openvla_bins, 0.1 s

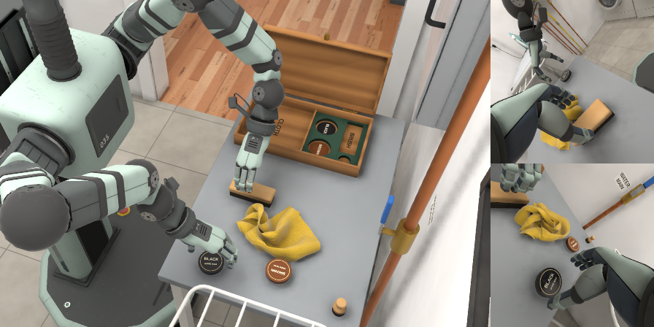R -70 187 1102, -1 63 78, 98 16 -12, 75, tips 13 -4 105, 18 83 105, 3 83 105, -10 84 102. L 3 26 1218, 0 61 79, 36 -74 57, 61, tips 13 -2 104, 18 -77 105, 3 -76 105, -10 -77 102. Base. Camera 1049, 1 -62 -78

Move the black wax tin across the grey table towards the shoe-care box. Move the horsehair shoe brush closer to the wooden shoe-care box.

128 131 131 128 128 128 182 128 140 128 128 122 129 128 124 128 128 128 128 128 131 132 128 128 128 161 128 120 128 128 131 128 128 130 128 128 128 128 128 128 128
